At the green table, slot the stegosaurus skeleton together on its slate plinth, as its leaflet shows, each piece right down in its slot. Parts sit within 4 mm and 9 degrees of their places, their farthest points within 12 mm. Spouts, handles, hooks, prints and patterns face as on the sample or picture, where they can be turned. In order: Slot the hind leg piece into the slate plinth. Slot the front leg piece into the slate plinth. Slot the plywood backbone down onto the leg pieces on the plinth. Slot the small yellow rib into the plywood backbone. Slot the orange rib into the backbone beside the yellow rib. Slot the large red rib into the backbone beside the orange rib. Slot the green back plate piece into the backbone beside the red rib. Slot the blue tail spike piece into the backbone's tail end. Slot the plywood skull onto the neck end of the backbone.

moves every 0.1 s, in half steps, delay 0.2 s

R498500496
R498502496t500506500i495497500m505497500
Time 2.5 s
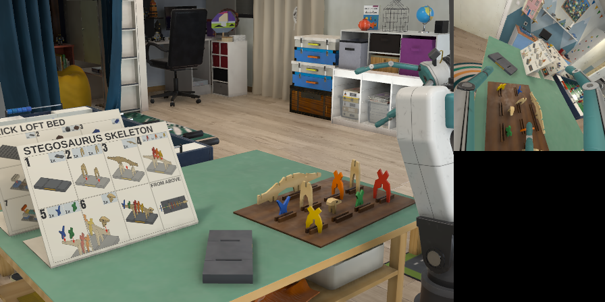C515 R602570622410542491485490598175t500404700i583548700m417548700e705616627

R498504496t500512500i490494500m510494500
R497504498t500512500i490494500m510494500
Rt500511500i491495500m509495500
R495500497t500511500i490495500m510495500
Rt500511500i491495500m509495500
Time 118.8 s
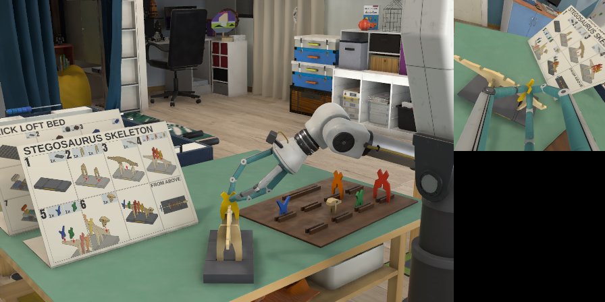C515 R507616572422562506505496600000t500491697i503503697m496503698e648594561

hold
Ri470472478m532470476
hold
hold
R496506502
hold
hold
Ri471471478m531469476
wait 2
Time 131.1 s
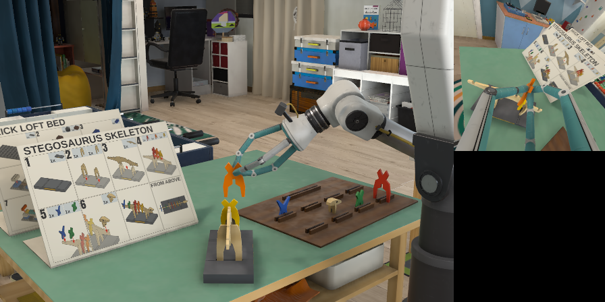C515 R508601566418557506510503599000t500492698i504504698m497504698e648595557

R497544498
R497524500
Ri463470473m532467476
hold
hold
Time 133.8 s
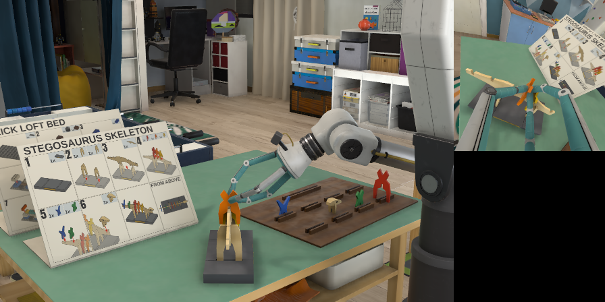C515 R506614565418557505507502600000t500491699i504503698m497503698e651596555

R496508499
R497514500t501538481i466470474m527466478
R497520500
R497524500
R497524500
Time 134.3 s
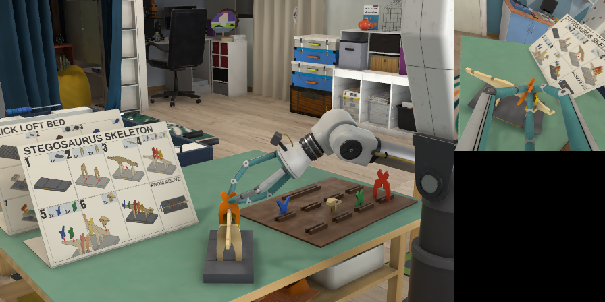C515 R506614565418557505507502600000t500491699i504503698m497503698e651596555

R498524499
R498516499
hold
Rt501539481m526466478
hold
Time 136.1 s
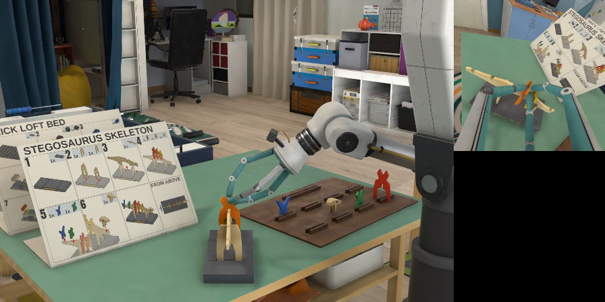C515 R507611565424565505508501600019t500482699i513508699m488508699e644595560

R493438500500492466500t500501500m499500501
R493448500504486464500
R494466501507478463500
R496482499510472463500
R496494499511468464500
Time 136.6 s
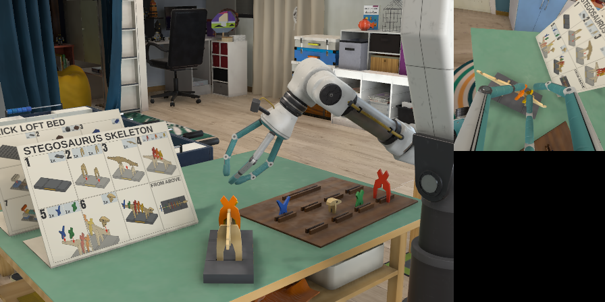C515 R507599565442581502501499600022t500482699i515509699m485509700e624588571

R494498498512468467500
R494500498512468467500e447452546
R492500497512468467500e450442556
R494500498512466467500e452430564
R494502498510468468500e453424565
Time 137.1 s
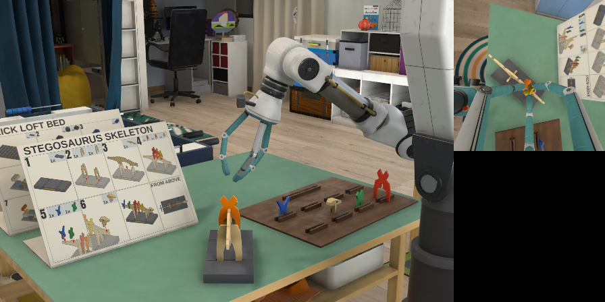C515 R508599565462592499480493598022t500482699i515509699m485509700e612581578

R495506497509470470500e461424561
R495512497509474474500e470430552
R495530497507480480500e486444544
R496550499504488488500e505460538
R497560500502494494500e518474533
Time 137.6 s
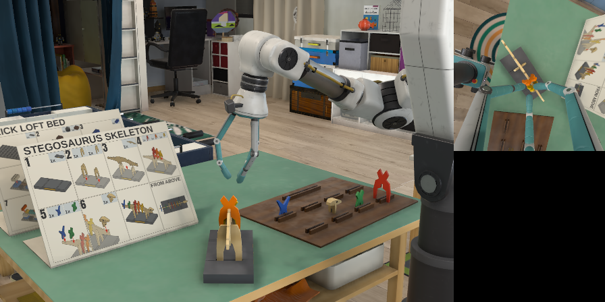C515 R509600564482598500457492590022t500482699i515509699m485509700e600565590

R499558502e524490525
R499540502
R497524500
hold
hold
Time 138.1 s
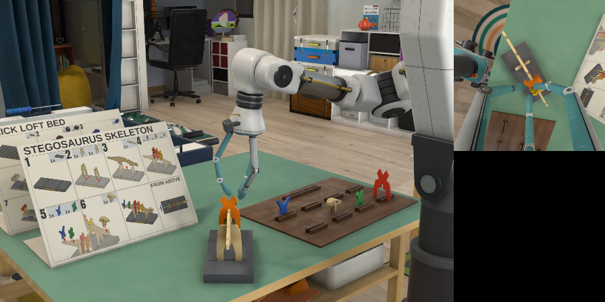C515 R509610564486599501454493588022t500482699i515509699m485509700e600560594

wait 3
R494510501
R494518501
R494522501
R497522500
R500520500
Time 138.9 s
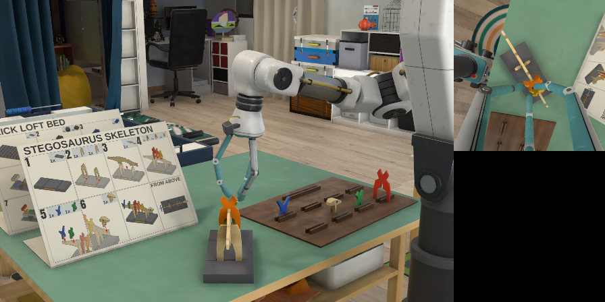C515 R509611564486599501454493588022t500482699i515509699m485509700e600560594

R503520500
hold
hold
hold
R499514502i500500501
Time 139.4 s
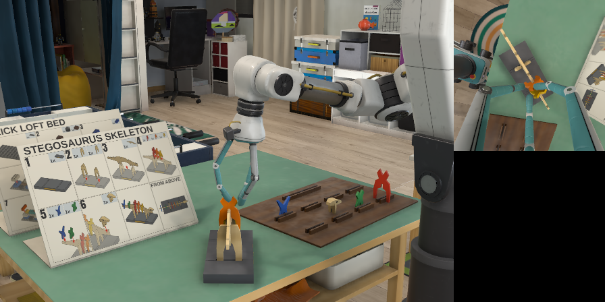C515 R509613564485599501454492588022t500482699i515509699m485509700e601561594

hold
hold
Ri500500502
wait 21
R497500500500500497500
R497486500
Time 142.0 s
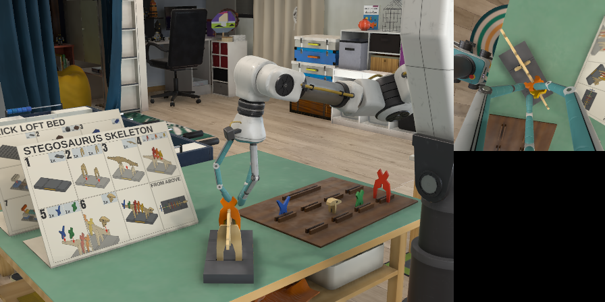C515 R509613564485599501454492588022t500482699i515509699m485509700e602562594

R497472500500500500500
R500458500
R503442500e503468527
R503428500i500500499e499440543
R502418501e495412558
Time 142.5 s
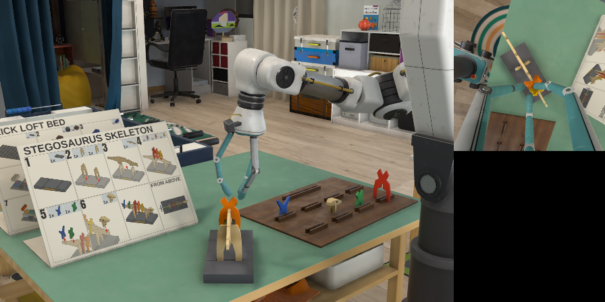C515 R509607564485599501454492588022t500482699i515509701m485509700e601559595

R503418500e497396562
R504430501e500402554
R503446500e505430538
R500470500
hold
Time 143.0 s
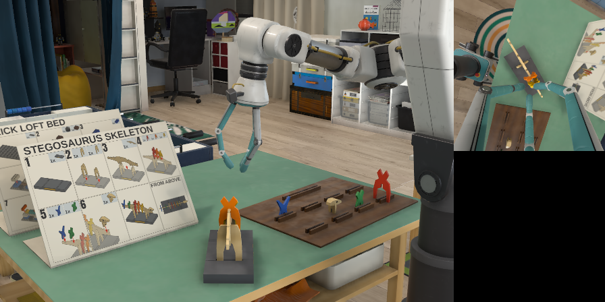C515 R510592564485599502454491588022t500482699i515509700m485509700e598544604

hold
hold
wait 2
R494504498497500500500
R493504495496500502500
R490502490491502506500e522518504
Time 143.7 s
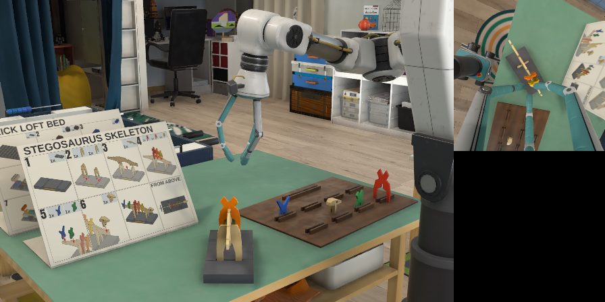C515 R511589564485599501454492588022t500482699i515509700m485509700e597539605

R488502486487504508500e527530500
R484502484482506512500e532542496
R481502482478506514500e537550492
R478500482476508517500e543558489
R479498485473510520500e548566485
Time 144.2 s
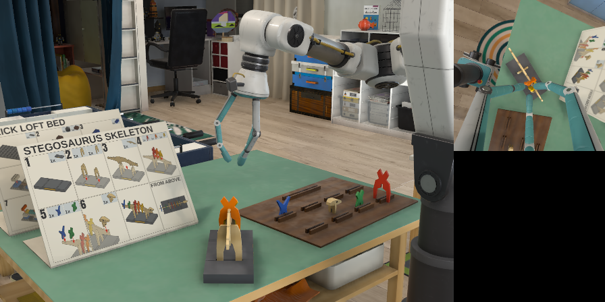C515 R509588561480598493456497590022t500482699i515509700m485509700e599543604

R477496491471512523500e556572481
R478494496468516524500e562578475
R480494508467520526500e568582467
R482496519466524527500e575586460
R488498533467526528500e583588453
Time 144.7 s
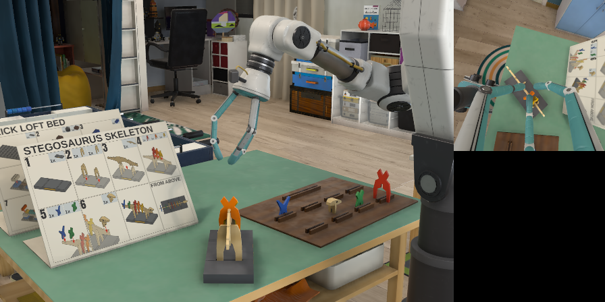C515 R504586557464590476463510592022t500482699i515509700m485509700e607557600

R495502548469530530500e589586448
R506506563469534530500e596584441
R517514579470538528500e604582434
R531522594473542527500e610578426
R546532607478546524500e614570419
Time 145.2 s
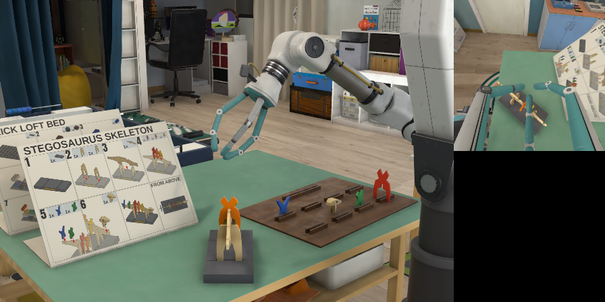C515 R501584565441573467479526594022t500482699i515509700m485509700e621574590

R562542616482548522500e616562413
R582550623487550518500e621552410
R601560627491552516500e624544406
R619564629495552511500e626534403
R638568626500552507500e624522402
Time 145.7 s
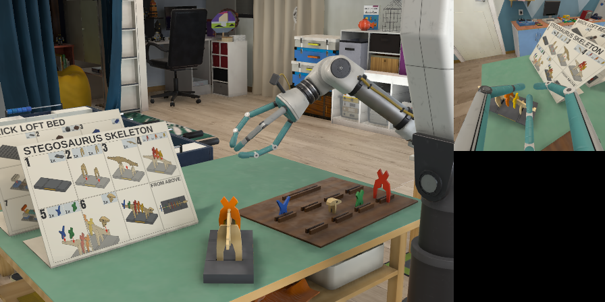C515 R515591592419556483508539592022t500482699i515509700m485509700e646591569

R652568621502552504500e623510401
R668568613507550500500e623500401
R678564602511548495500e617490405
R683558591513544492500e614482409
R685548581515540489500
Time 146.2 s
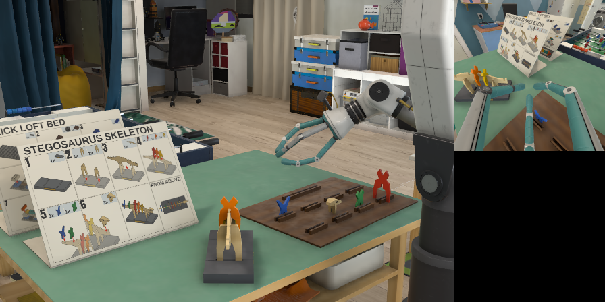C515 R543603616416553511536539585022t500482699i515509700m485509700e665594553

R682538571517538487500
R679528562519534484500
R670520551517530483500e590454429
R660510541518526481500e586450438
R648500534517522483500e578448445
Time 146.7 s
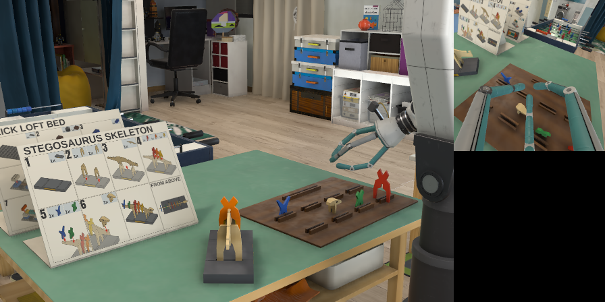C515 R583612634427556539561526575022t500482699i515509700m485509700e685590535

R632496528517518483500e569452451
R616492524516516484500e560454457
R598490518515514486500e554456462
R581488514512510487500
R563488511511508488500
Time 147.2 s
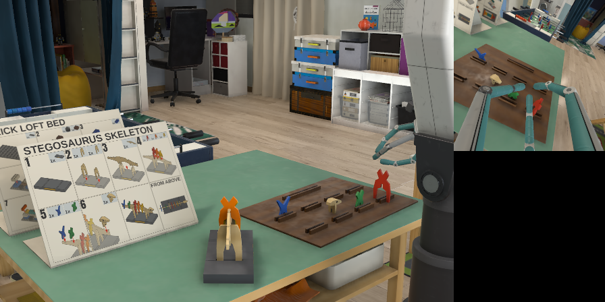C515 R614611642441558555573510568022t500482699i515509700m485509700e699581524

R546490508507506490500
R531494505505504493500
R515498503502502497500
hold
hold
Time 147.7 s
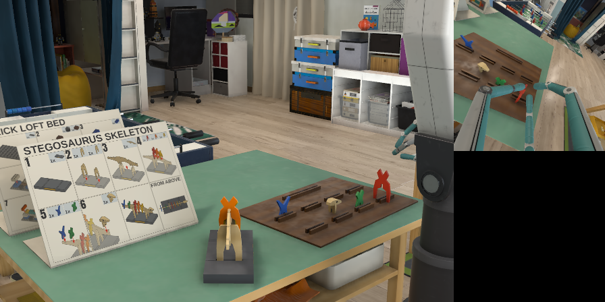C515 R627609644448559562576501564022t500482699i515509700m485509700e704576519

R496504499
hold
hold
hold
hold
R496502499
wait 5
R490522507t500498501i502501500m497501500
R483544513e500502510
R477570523t500498500i502501500m498501500e488512516
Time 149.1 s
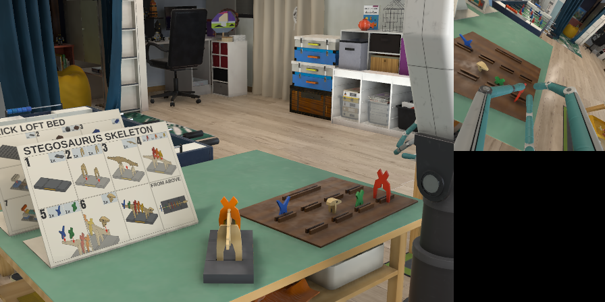C515 R627609644448558562577500564022t500482699i515509700m485509700e704576518

R475584529
R473588530
R473584527
R477572523
R480558518
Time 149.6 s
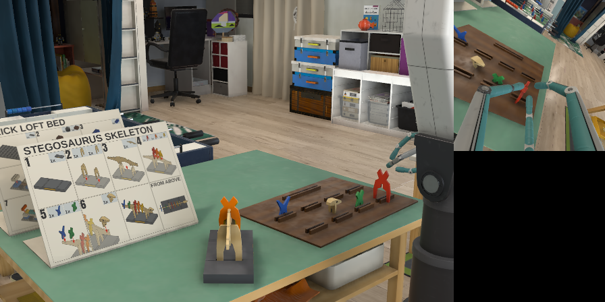C515 R623623649448558562577500564027t500480699i518510700m483510700e698582522

R487536511
R492520504
hold
hold
hold
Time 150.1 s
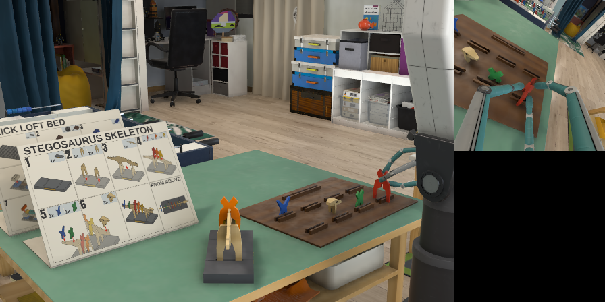C515 R621632652448558562577500564027t500480699i518510700m483510700e694585524

Rt500502500i497498500m503499500
Rt500505500i495497500m505497500
hold
Rt500505500i495497500m505497500
Rt500505500i495497500m505497500
Rt500505500i495497500m505497500
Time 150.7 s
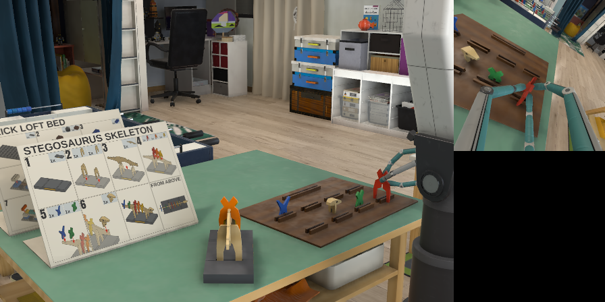C515 R621632652448558562577500564017t500485699i513507700m487507700e694585524

Rt500505500i495497500m505497500
Rt500499500i499499500m501500500
Rt500513495i483490492m517490492
Rt500527487i467481480m533480480
Rt500538480i458475471m541474471
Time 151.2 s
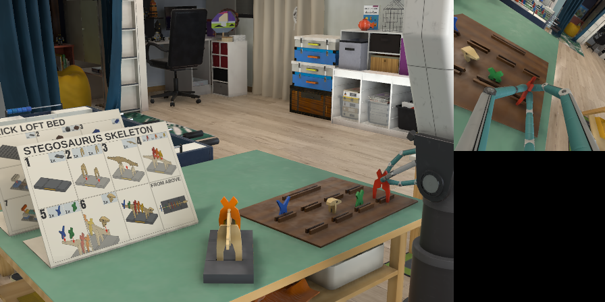C515 R621632652448558562577500564007t500488700i508505700m493505700e694585524

Ri460475473m539474473
Rt500534483i459475472m540475472
Rt500533484
hold
hold
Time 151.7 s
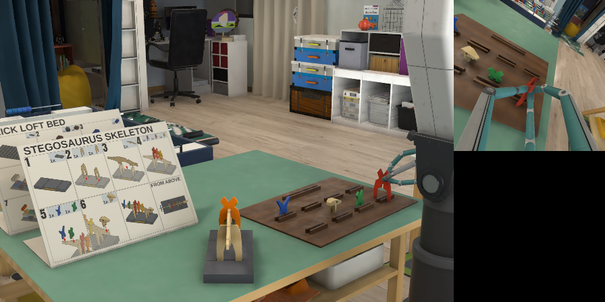C515 R621632652448558562577500564000t500492697i504504698m497505698e694585524

R497482500
R494460501
R477440501501498498500
R454432499501494498500
R422432499500490497500
R395438496498486499500e490506555
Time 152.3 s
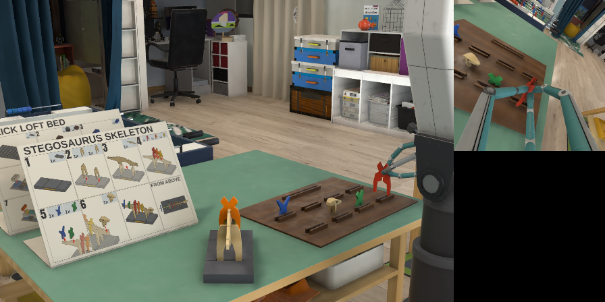C515 R618624652447558562576500565000t500492697i504504698m497505698e694585525

R375446492498484499500e477512560
R367452486500482500500e470514559
R366458481500482500500e462514556
R367460476500480500500e460514555
R369462470500480500500e457512553
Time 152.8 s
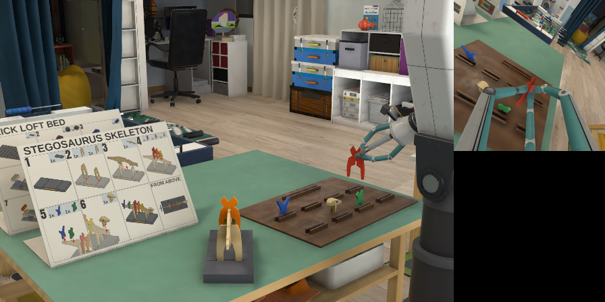C515 R597613650442559556569499572000t500492697i504504698m497505698e688588534

R370462466500480500500e454512551
R371464457500480500500e452510547
R373464451500480500500e451510544
R375464445500478500500
R379464438500478500500
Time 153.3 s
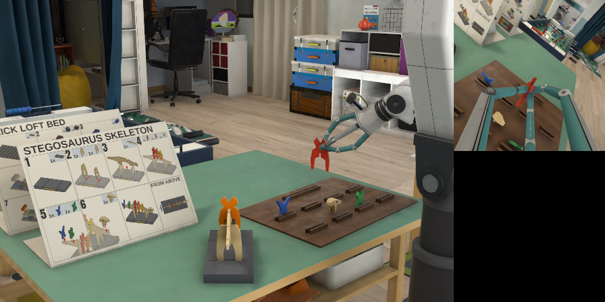C515 R567603642434559547558499582000t500492697i504504698m497505698e673593547

R384466432500478500500
R387468424500478500500
R393468416500478500500
R398468412500478500500
R404470404500478500500e453502511
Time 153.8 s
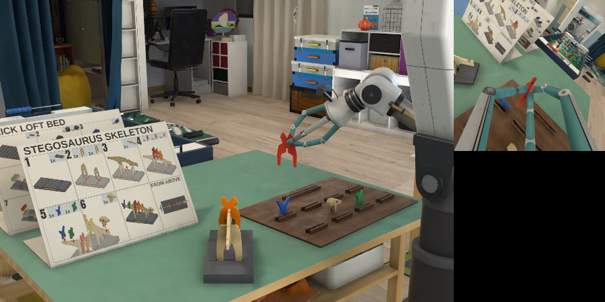C515 R545596628429559538546499589000t500492697i504504698m497505698e661595552

R410472399498478499500e457502506
R416474393500478497500e458504500
R421476390500480500500e457506491
R428480384500480500500e462506485
R433484381500480500500e466506478
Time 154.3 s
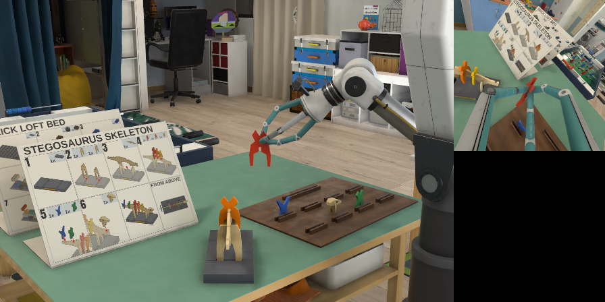C515 R525589607424560526531498595000t500492697i504504698m497505698e647596554

R438488377500480500500e470506473
R443494373500480500500
R450504371500480500500
R456514373498480499500
R464536386498482499500
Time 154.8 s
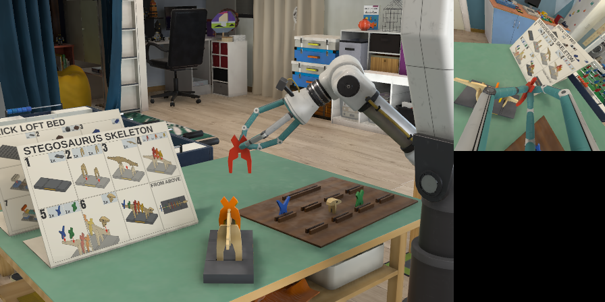C515 R512586580421560516518498598000t500492697i504504698m497505698e637598548

R471558403500486500500
R482586433500490500500e551506460
R487600459e562504468
R494596484e560502481
R496578495e549500486
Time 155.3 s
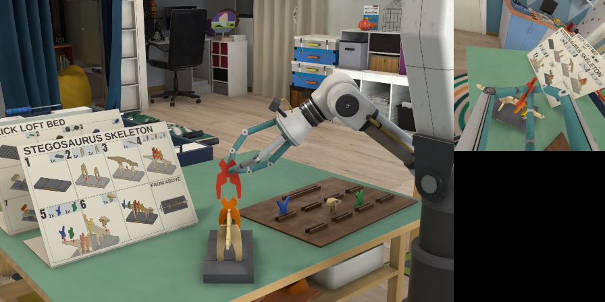C515 R506598558420560507507497600000t500492697i504504698m497505698e639600537

R498548499e535500493
R497524500e523498499
Re516500502
hold
hold
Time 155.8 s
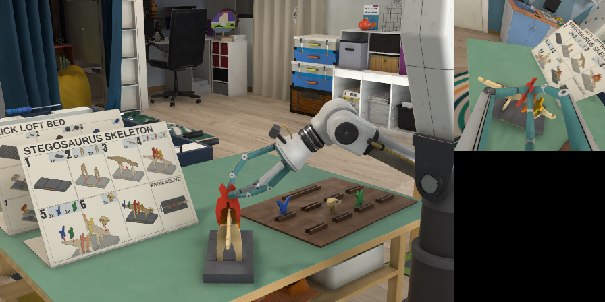C515 R506608557420560507507498600000t500492697i504504698m497505698e643600535

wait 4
R499504502
hold
hold
R499510502
R499518502
R500524500
